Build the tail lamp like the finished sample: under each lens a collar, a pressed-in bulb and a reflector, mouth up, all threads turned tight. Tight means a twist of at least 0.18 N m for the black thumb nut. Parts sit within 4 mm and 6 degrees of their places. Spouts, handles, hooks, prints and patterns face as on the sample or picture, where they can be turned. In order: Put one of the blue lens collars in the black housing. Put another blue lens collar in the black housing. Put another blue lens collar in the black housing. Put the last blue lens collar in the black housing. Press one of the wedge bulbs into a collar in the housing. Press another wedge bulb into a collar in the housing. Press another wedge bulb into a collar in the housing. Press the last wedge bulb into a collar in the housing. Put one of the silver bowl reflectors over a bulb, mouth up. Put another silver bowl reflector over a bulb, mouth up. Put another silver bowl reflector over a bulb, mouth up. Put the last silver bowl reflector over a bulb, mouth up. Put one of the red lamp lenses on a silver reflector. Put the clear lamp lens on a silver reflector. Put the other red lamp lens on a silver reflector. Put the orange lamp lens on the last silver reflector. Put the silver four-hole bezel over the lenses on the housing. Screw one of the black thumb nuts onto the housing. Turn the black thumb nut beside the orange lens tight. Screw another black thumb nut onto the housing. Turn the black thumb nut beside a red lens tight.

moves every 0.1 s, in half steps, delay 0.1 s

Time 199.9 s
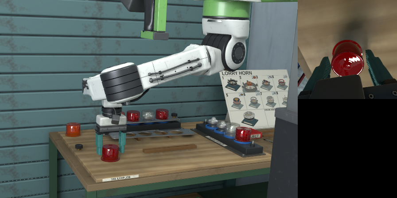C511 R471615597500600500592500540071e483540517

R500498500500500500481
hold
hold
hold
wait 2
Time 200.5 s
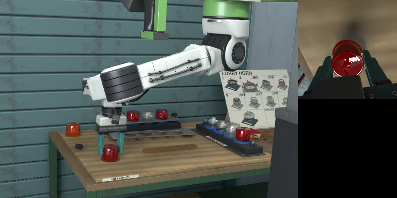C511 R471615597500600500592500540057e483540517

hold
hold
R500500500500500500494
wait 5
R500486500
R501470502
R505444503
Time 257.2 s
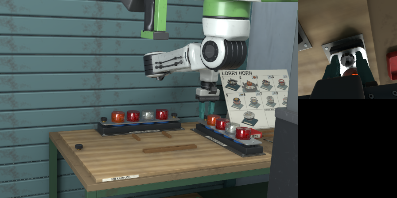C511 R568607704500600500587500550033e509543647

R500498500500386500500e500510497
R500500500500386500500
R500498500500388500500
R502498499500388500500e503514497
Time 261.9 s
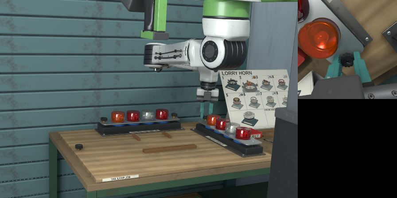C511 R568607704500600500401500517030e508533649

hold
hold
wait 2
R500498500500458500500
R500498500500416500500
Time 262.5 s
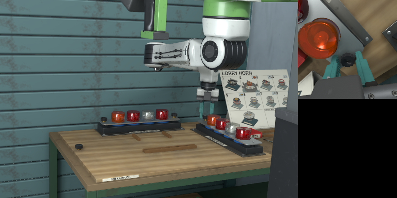C511 R568607704500600500400500505033e508534649

R499500498500396500500e500504500
R500500500500390500500
R500498500500388500500
R500498500500386500500e499502498
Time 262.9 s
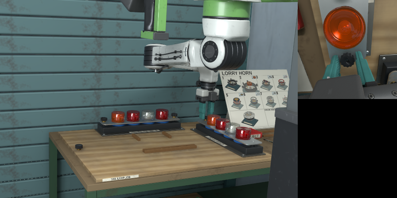C511 R568607704501600500426500432033e508536649

R500500500498386501500
R500500500498388501500
R502500499500388500500e497506497
R502498499500388500500
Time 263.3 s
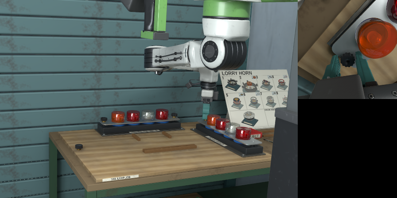C511 R568607704500600500501500400033e508537648

R500498500500388500500
R500500500500386500500e500510497
R499500498500386500500
R500500500500388500500e502510499
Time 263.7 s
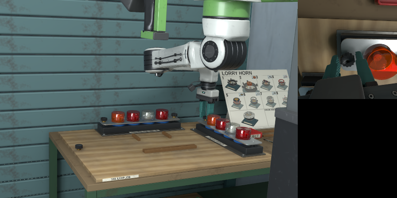C511 R568606704500600500575500434033e508539648

R500500500500388500500
R500498500500386500500e503510500
R499500498500386500500
R500500500500388500500e502508499
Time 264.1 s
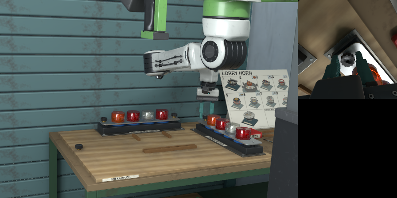C511 R568607704500600500599500511033e508541647

R502500499500388500500
R502498499500388500500
R500500500500386500500e500510497
R500500500500386500500
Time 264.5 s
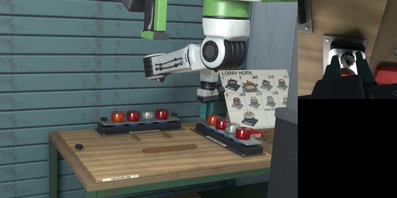C511 R568607704500600500559500581033e509544647

R500498500500388500500
R502498499500388500500e502516496
R500500500500392500500
R500500500500402500500
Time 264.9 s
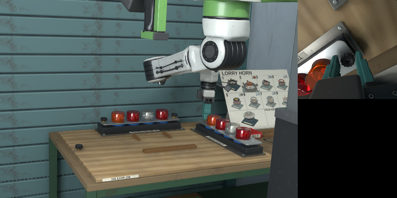C511 R568607704500600500481500598033e509547646

R500500500500440500500
R502498499500478500500e500498500
hold
R500500500500500500482
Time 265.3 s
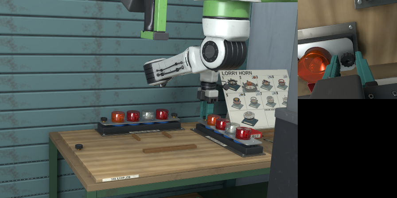C511 R568606704500600500455500589033e510548646

hold
hold
hold
hold
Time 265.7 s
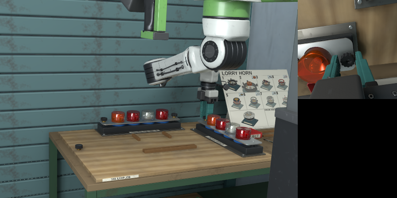C511 R568607704500600500455500589027e510549646

hold
R499498498500508500500
R499498498500542500500
R500498500500580500500e497486503
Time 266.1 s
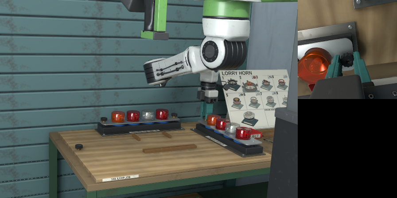C511 R568607704500600500467500594026e510548646

R500498500500602500500
R500498500500610500500e495480504
R500498500500612500500
R500498500500614500500
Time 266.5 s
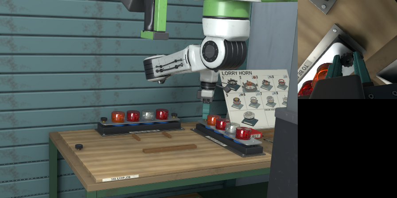C511 R568607704500600500543500590026e509545647

R500498500500614500500e497484503
R500498500500614500500
R500498500500612500500e497482503
R500498500500612500500
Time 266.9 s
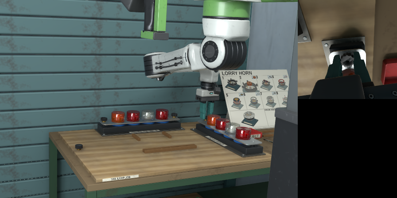C511 R568607704500600500598500518026e509542647

R500498500500614500500
R500498500500614500500e496484501
R500498500500612500500
R500498500500612500500
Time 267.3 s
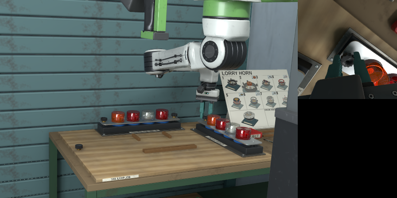C511 R568607704500600500585500448026e508539648

R500498500500614500500e498490501
R500498500500614500500
R500498500500612500500e500486503
R500498500500612500500
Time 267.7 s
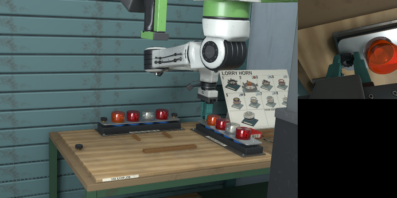C511 R568607704500600500519500402026e508537648

R500498500500614500500
R500498500500614500500e503492503
R500498500498612501500
R500498500498612501500e504488505
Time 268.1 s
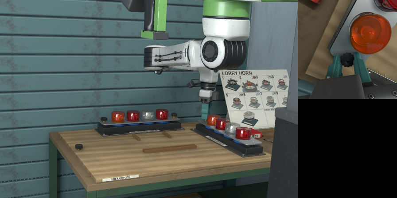C511 R568607704500600500440500420026e508536649

R500498500500614500500
R499498498500612500500
R499498498500608500500e498490501
R500498500500598500510
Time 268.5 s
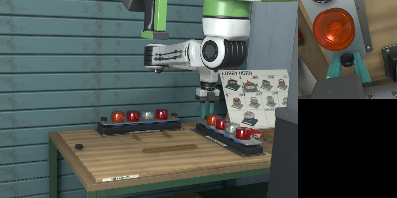C511 R568607704500600500401500489026e508534649

R500498500500562500508
hold
hold
hold
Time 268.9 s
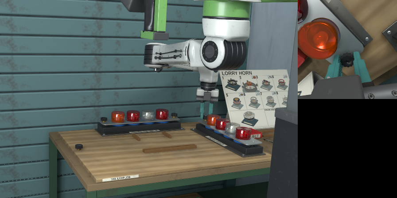C511 R568607704500600500401500517035e508534649

hold
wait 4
R502502499
hold
hold
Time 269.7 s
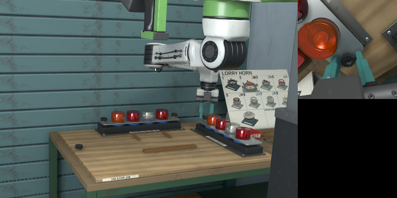C511 R568607704500600500401500516034e508534649

hold
R499498498500460500500
R499498498500416500500e500500500
R500500500500394500500
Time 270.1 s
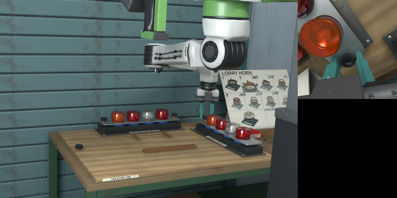C511 R568607704500600500401500487034e508534649

R501500502500390500500
R502500499500388500500e500504500
R500498500500388500500
R500498500500388500500
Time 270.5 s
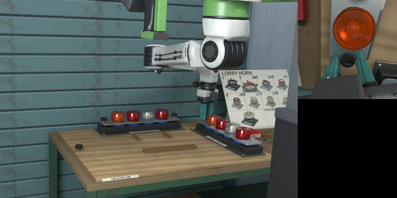C511 R568607704500600500442500419034e508536649

R500498500500386500500e503508500
R500500497498386501500
R500500500500388500500e500502500
R500500500500388500500
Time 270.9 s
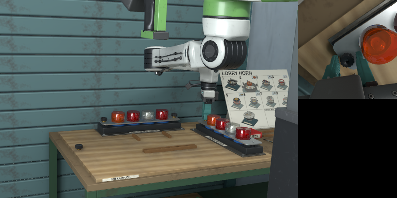C511 R568607704500600500521500402034e508537648

R500498500500386500500
R500498500500386500500e502510499
R500500500500388500500
R500500500500388500500e502508499
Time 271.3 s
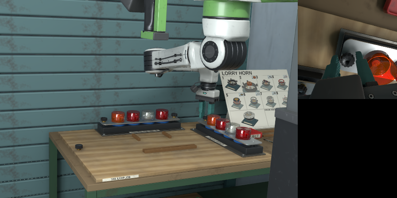C511 R568607704500600500587500450034e508539648

R500500500500388500500
R500498500500386500500
R500500497500386500500e500512497
R500500500500388500500
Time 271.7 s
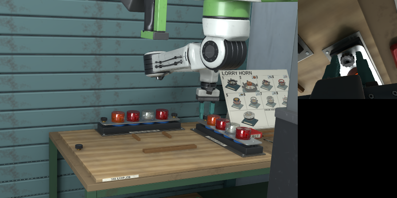C511 R568607704500600500591500541034e509542647

R500498500500388500500e502510499
R502500499500386500500
R500500500500386500500e503514497
R500500500500388500500
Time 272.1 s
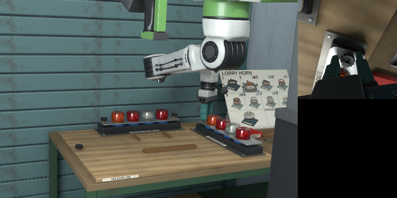C511 R568607704500600500541500591034e509545647

R500498500500388500500e502512496
R502500499500392500500
R500498500500402500500
R500500500500440500500
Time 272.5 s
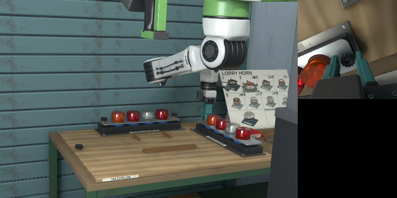C511 R568607704500600500464500593034e510549646

R500500500500478500500
hold
R500498500501500502481
hold
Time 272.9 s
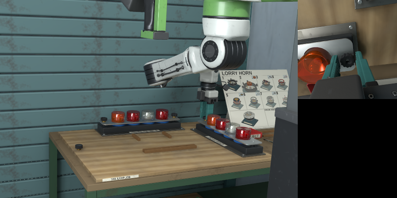C511 R568607704500600500455500589034e510549646

hold
hold
hold
hold
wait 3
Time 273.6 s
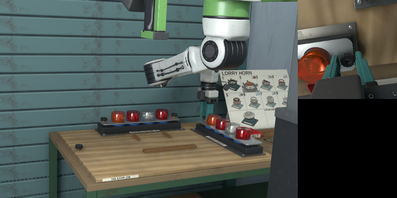C511 R568607704500600500455500589026e510549646

hold
R500500500500508500500e496492501
R500500500500542500500e496490501
R500500500500580500500
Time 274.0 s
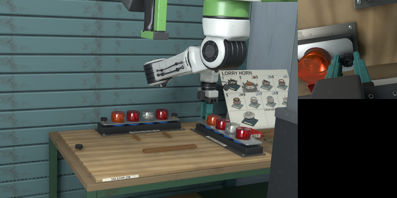C511 R568607704500600500461500592025e510548646

R500500500500602500500e493482501
R500500500500610500500
R500500500500612500500
R500500500500614500500e497484503
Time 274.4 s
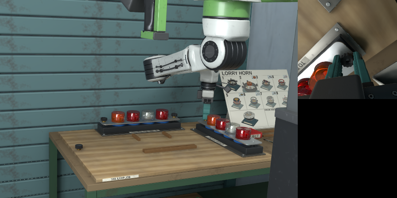C511 R568607704500600500534500594025e509545647

R500500500500614500500
R500500500500612500500e498484504
R500500500500612500500
R500500500500614500500
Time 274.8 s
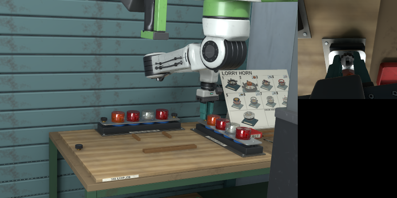C511 R568607704500600500592500538025e508542647

R500500500498614501500e501484504
R500500500500612500500
R500500500500612500500
R500500500500614500500e500486503
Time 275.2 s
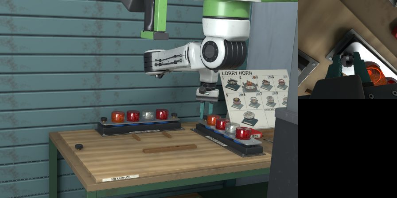C511 R568607704500600500590500457025e508540648

R500500500500614500500
R502500499500612500500
R502500499501612502500e500488503
R502500499500614500500
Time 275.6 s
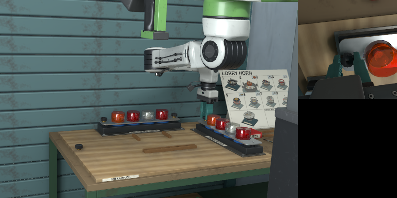C511 R568607704500600500519500402025e508537648

R500500500500614500500
R500500500500612500500e501492502
R500500500500612500500
R502500499500614500500e497488500
